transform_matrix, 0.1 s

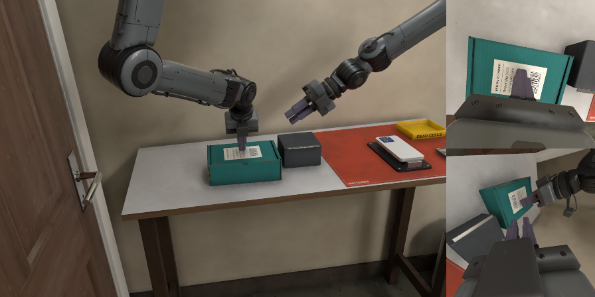R 311 -33 177, 8 83 -56, 5 56 83, 13. L 333 118 93, 34 -3 -94, -9 -100 0, 0. Base. Camera -668 272 565, 90 -9 -43, -13 -99 -7
right matrix: -0.996 0.046 0.076 0.311 0.089 0.557 0.826 -0.033 -0.005 0.830 -0.558 0.177; gripper: 0.013
left matrix: 0.936 -0.088 0.340 0.333 -0.082 -0.996 -0.030 0.118 0.341 0.000 -0.940 0.093; gripper: 0.000
base: 0.000 0.000 0.000

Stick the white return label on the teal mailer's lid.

right matrix: -0.996 0.052 0.069 0.309 0.087 0.570 0.817 -0.044 0.003 0.820 -0.573 0.189
left matrix: 0.937 -0.087 0.339 0.332 -0.083 -0.996 -0.028 0.118 0.340 -0.002 -0.940 0.085
